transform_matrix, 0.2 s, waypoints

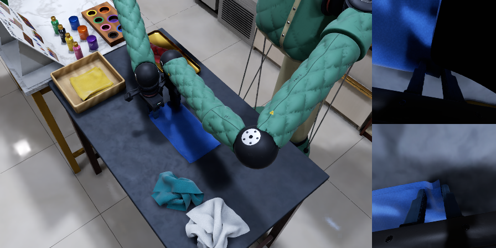R 671 -75 13, -1 5 -100, 11 -99 -6, 27. L 563 -87 13, -1 6 -100, 11 -99 -6, 27. Base. Camera 992 712 1104, -30 -50 -81, -86 51 0
right matrix: 0.994 0.111 -0.005 0.671 0.111 -0.992 0.055 -0.075 0.001 -0.055 -0.998 0.013; gripper: 0.027
left matrix: 0.993 0.114 -0.007 0.563 0.115 -0.992 0.057 -0.087 0.000 -0.058 -0.998 0.013; gripper: 0.027
base: 0.000 0.000 0.000

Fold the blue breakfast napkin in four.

right matrix: 0.994 0.111 -0.013 0.671 0.112 -0.991 0.068 -0.074 -0.005 -0.069 -0.998 0.011; gripper: 0.017
left matrix: 0.993 0.114 -0.011 0.563 0.115 -0.991 0.070 -0.086 -0.003 -0.071 -0.997 0.012; gripper: 0.019
